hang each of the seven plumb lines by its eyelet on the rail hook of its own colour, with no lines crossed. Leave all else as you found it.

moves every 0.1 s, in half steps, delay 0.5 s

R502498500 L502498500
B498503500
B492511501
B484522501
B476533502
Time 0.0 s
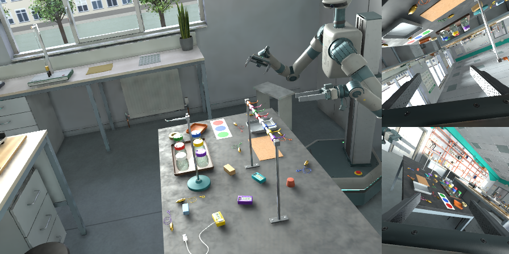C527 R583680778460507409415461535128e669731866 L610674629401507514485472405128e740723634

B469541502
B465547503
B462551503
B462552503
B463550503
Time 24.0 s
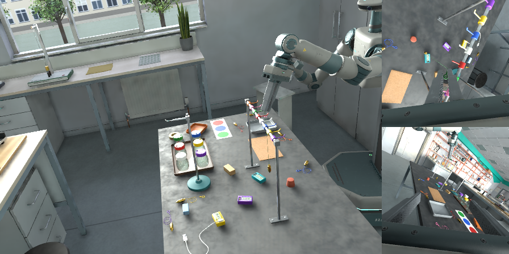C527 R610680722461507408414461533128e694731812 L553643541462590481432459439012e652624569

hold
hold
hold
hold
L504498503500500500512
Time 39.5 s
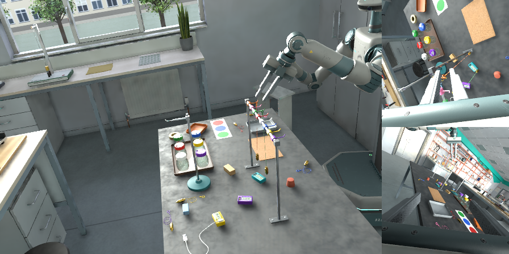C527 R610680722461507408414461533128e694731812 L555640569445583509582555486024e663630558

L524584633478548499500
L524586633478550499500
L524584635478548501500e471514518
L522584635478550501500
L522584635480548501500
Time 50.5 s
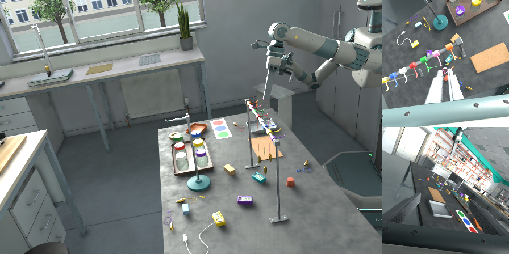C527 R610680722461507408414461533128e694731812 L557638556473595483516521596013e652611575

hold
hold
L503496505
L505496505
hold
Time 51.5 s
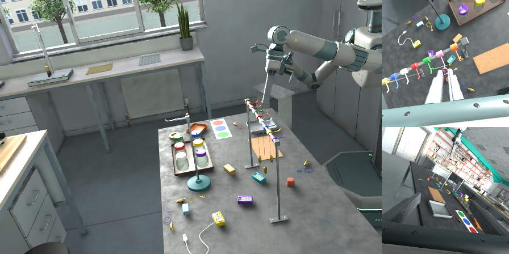C527 R610680722461507408414461533128e694731812 L556640554473595483516522596013e651612575

hold
hold
hold
L500502502
L496506499
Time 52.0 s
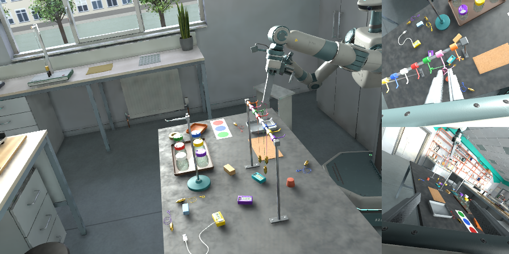C527 R610680722461507408414461533128e694731812 L556640554473595483516522596013e651612574

L494510499
L492512501
L492514501
L492512501
L494508501
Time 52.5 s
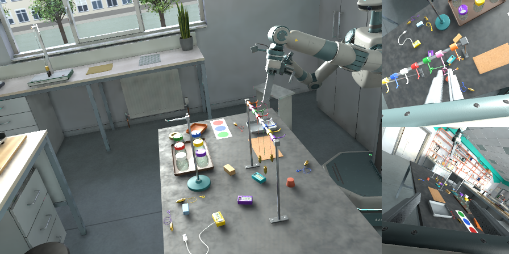C527 R610680722461507408414461533128e694731812 L556640554473595483516522596013e651612575

hold
hold
hold
hold
hold
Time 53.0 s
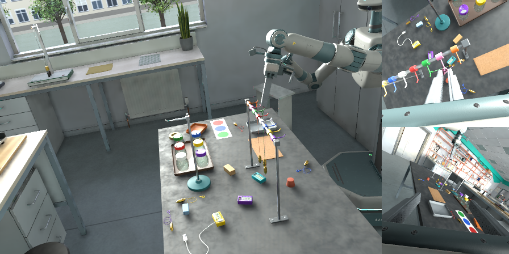C527 R610680722461507408414461533128e694731812 L554643553473595483516522596013e650613576

L504498503500500500511
hold
hold
hold
L504496501
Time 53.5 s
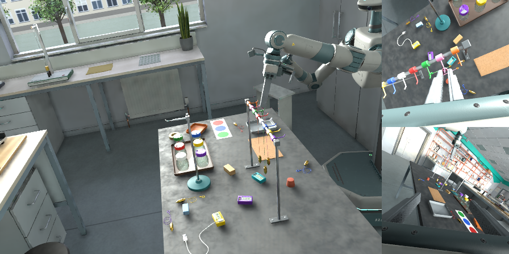C527 R610680722461507408414461533128e694731812 L553644553473595483516522596013e649613576

L506492501
L512488504
L523482506
L538482506500498500500
L552490506502496502500
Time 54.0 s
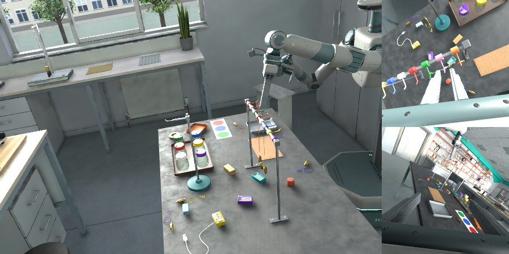C527 R610680722461507408414461533128e694731812 L553644553473595483516522596024e649613576

L560510505503492505500
L564542504505486507500e564540425
L562574504507482507500e573556422
L556606503509480507500e572566426
L551628500511480510500
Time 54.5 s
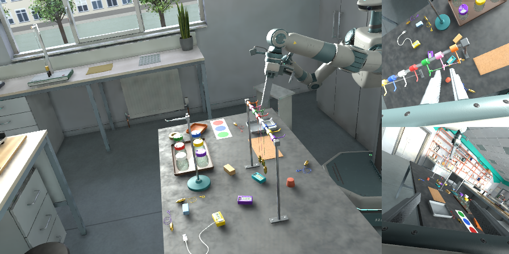C527 R610680722461507408414461533128e694731812 L555642554473595483516522596024e651613574

L547642499511480510500
L545646499511480510500
L545646499511478510500
L545644497511478510500
L545644497511480510500
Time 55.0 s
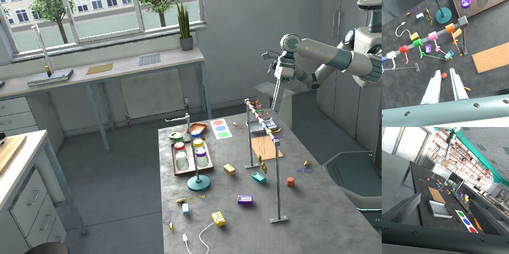C527 R610680722461507408414461533128e694731812 L567651554470594482505520598024e665622559

L545644497511480510500
L543644497511480510500
L543640498511480510500
L539628498511480510500
L535610499511482510500
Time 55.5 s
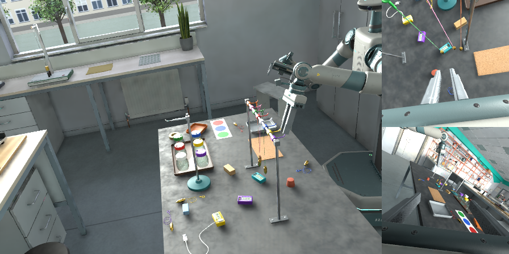C527 R610680722461507408414461533128e694731812 L575681553466593483489514598024e679637547

L526584500509484507500
L518556499507488505500
L512528502
hold
hold
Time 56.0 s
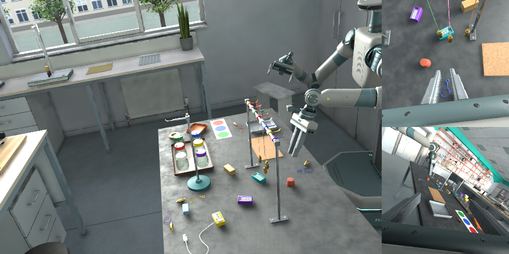C527 R610680722461507408414461533128e694731812 L583710552462591484474506596024e691647542

L502498500
hold
hold
hold
hold
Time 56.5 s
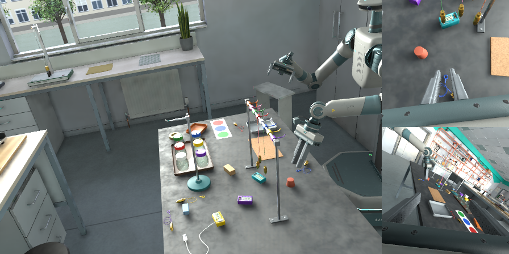C527 R610680722461507408414461533128e694731812 L587722552460591486467500594024e695649541

hold
L500512500
L500528498
L500536498
L500532498
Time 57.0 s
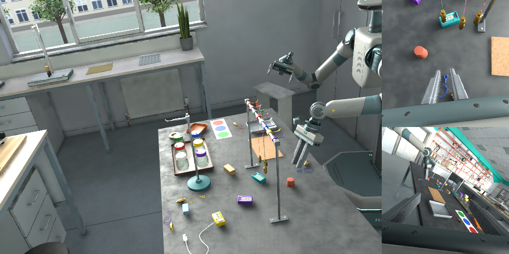C527 R610680722461507408414461533128e694731812 L587722551460591486467500594024e695649541

L500520500
L502512502
hold
hold
hold
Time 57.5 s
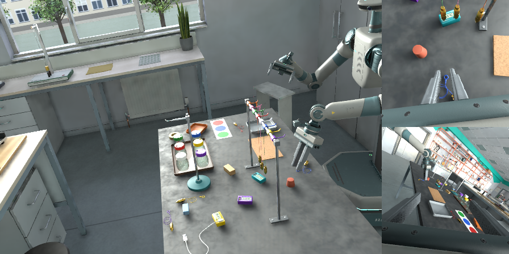C527 R610680722461507408414461533128e694731812 L586726551461591486467500594024e695649541

hold
L502498502500500500494
hold
L502498500500498500494
hold
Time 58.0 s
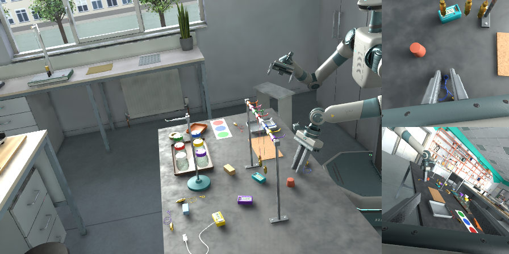C527 R610680722461507408414461533128e694731812 L586729551460591486467500594023e694650541

L502498500500500500495
hold
hold
hold
hold
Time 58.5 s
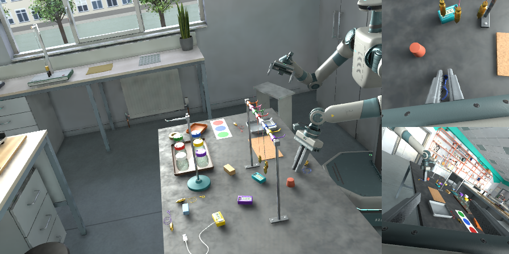C527 R610680722461507408414461533128e694731812 L586729551460591486466500594013e694650541

L502482500
L504462503
L507426509
L515396519
L526366530499500504500
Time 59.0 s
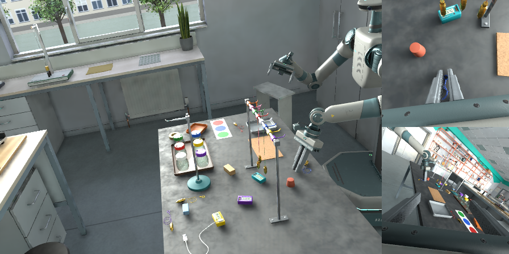C527 R610680722461507408414461533128e694731812 L586729551460591486466500594013e694650541

L534348540499498506500
L541336547499498508500
L543330549498498510500
L538330542498500512500
L529330533498500514500
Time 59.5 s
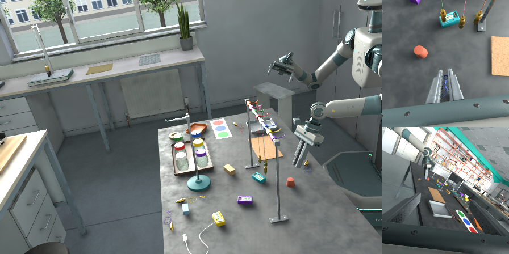C527 R610680722461507408414461533128e694731812 L587720552460591486467500594013e696649540

L519336521498500514500
L510340512498498514500
L505344505498498514500
Re498498500 L504350503498498514500e470464510
L504362501498498514500
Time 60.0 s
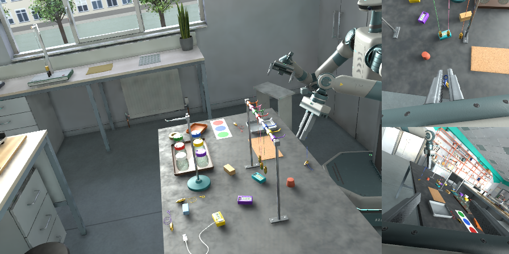C527 R610680722461507408414461533128e694731812 L594688560455588485466499594013e702647539

L500374498498498514500
L496378487498498516500
L485396477498500516500
L474420462498500516500
L462438448498498516500
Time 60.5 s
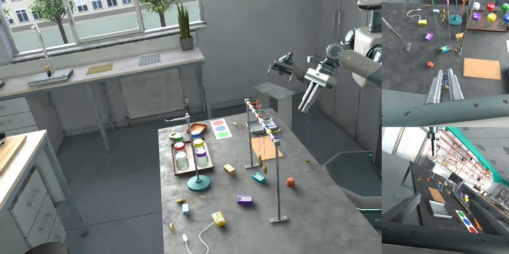C527 R610680722461507408414461533128e694731812 L596657563447583484466496594013e698643540

L450458432498498516500
L440474416498498516500
L428484400498498516500
L418490386498498516500
L411494379497498518500
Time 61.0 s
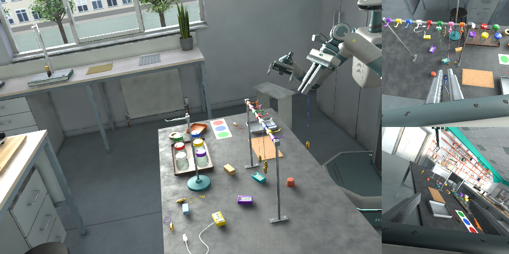C527 R610680722461507408414461533128e694731812 L594636559439577483466494594013e694637542

L410498377497498518500
L417504384497498518500
L425510393496498516500e468488513
L435516409496498516500
L447522423496498512500
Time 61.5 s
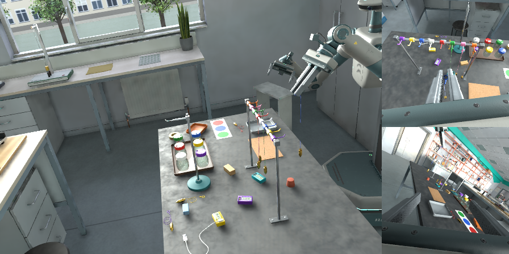C527 R610680722461507408414461533128e694731812 L581630542432571482466491593013e692636542

L459524441
L469524455
L480518473
L490512486500500502500
hold
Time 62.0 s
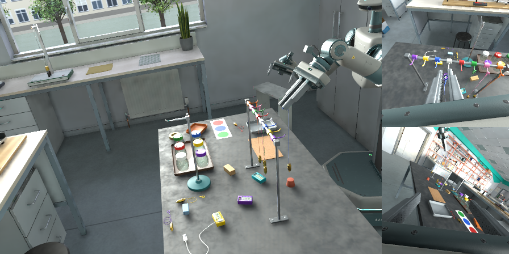C527 R610680722461507408414461533128e694731812 L564632519425564481466488593013e686634545

hold
hold
hold
hold
hold
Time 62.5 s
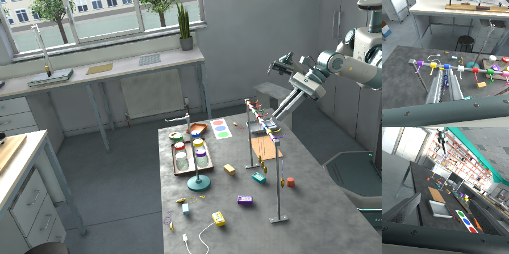C527 R610680722461507408414461533128e694731812 L557637510423561480466488593013e681633547

hold
hold
L500502502
L496506501
L492510501
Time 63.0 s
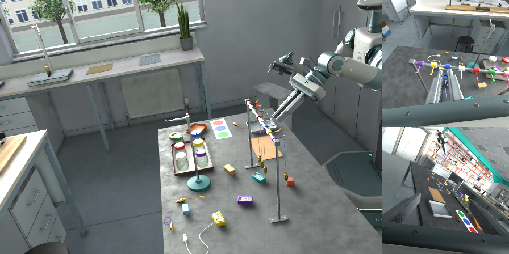C527 R610680722461507408414461533128e694731812 L557637510423561480466488593013e682634547

L490512500
L490512500
L492512501
L494508501
hold
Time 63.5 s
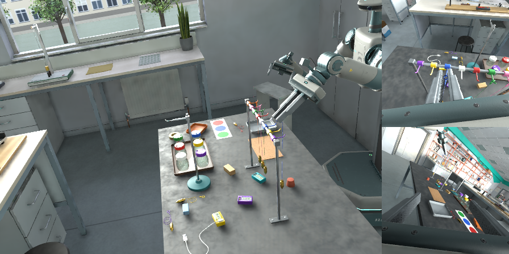C527 R610680722461507408414461533128e694731812 L557638510423561480466488593013e681634547

hold
hold
L504496503
hold
hold
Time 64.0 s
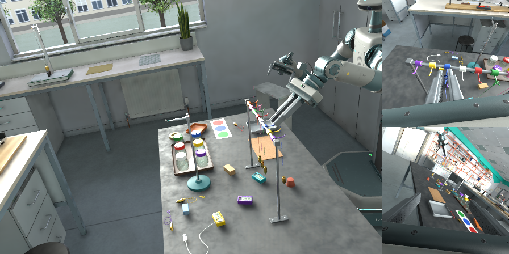C527 R610680722461507408414461533128e694731812 L554641509423561481466488593013e680634547

hold
R510496512 L504496503500500500511
R523492524
R540486545 L506492503
R557480563 L510488503
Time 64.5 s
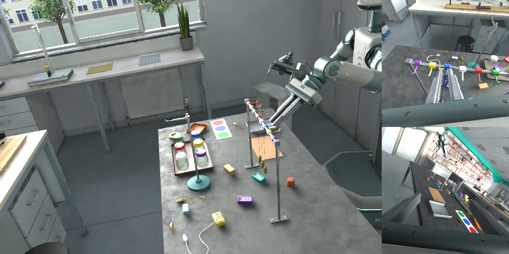C527 R610680722461507408414461533128e694731812 L554641509423561480466488593013e680634547

R574474584 L521482505
R586472598 L533476507
R586470598 L545464507
R579472589e576484558 L553452508
R562478568 L551438508
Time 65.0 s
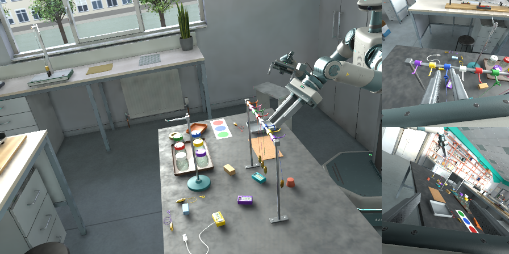C527 R613680725461507408414461533128e697731814 L554641509423561481466487593024e680634547

R545486549 L545426509
R526490528 L531420507
L519418507
L511434506
L508450503
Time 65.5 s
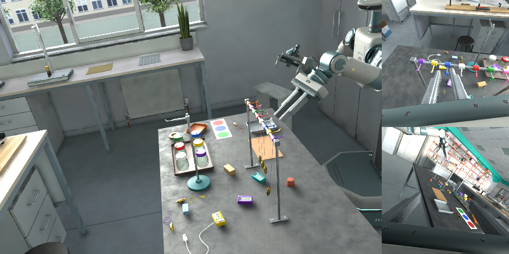C527 R628675743461507408414461534128e712727829 L560636510423561480466488593024e684635546

L506468503
L506482501e499486504
hold
hold
hold
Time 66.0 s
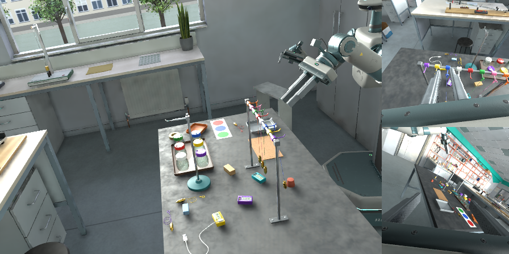C527 R633673749461507408414461533128e717726832 L566622511423561481467487593024e683630547

hold
hold
hold
hold
R505498505
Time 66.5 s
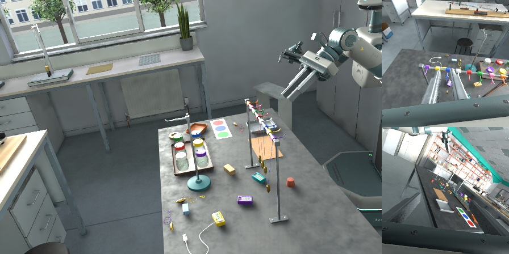C527 R633673749461507408414461533128e717726832 L567618511423561481466488593024e683628547

hold
hold
hold
hold
hold
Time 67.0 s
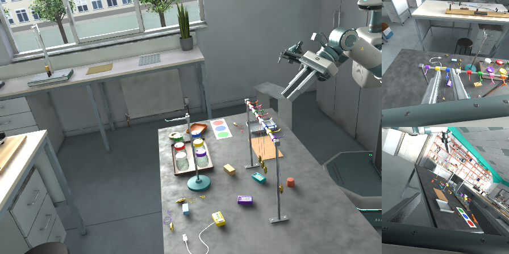C527 R633673749461507408414461533128e717726832 L567618511423561481466487593024e683628547

B500503500
B501508499
B501514497
B501519496
B502524496
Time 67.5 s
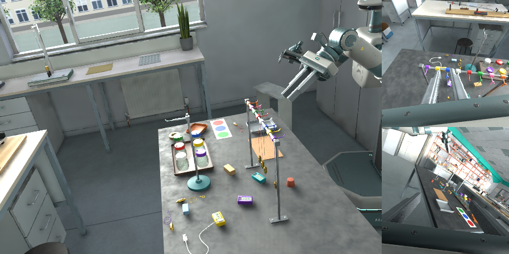C527 R634673749461507408414461533128e718726833 L567618511423561481466487593024e683628547

B502529495
B503534494
B503539493
B504544492
B504548491
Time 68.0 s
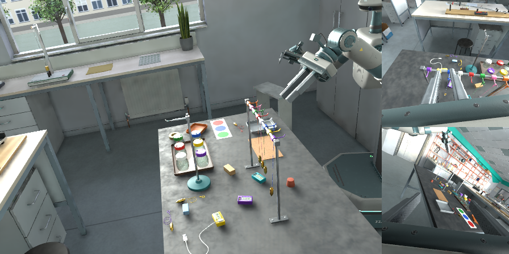C527 R633673746461507408414461534128e718726828 L564618508423561481467488594024e681628543

B504552491
B504556490
B505560489
B505563489
B506566489
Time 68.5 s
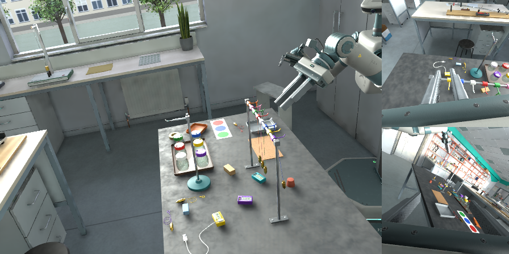C527 R630673730459507409415461536128e716726810 L556618494423561483469488594024e673628526

B506569488
B506571487
B506573487
B506574487
B506576486
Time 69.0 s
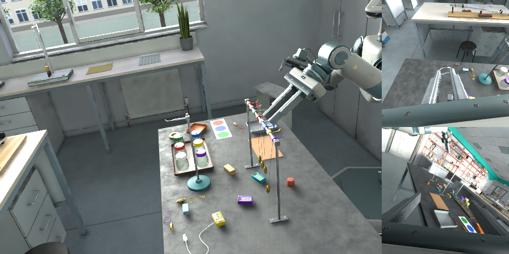C527 R624673705455507411416461539128e713726782 L541618472422561486473488595024e659628500

B506577486
B507577486
B507577487
B507577486
B506576486
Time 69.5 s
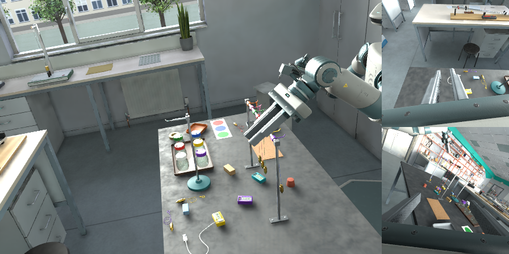C527 R615673674451507413418461543128e708726747 L522618445422561489477488597024e641628468

B506574487
B506573487
B506572487
B506570487
B506567488
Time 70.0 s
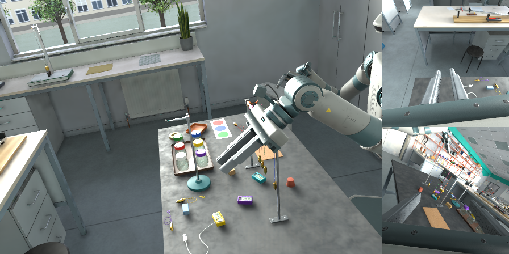C527 R604673642447507416421461547128e701726710 L499618418421561493482488598024e619628434

B505564489
B505560490
B505557490
B504553490
B504549491
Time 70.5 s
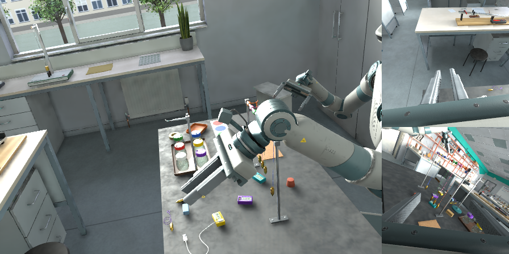C527 R592673612443507418423461551128e692726675 L477618393421561497487487598024e598628404

B504545492
B503541493
B502536493
B502530495
B502525496
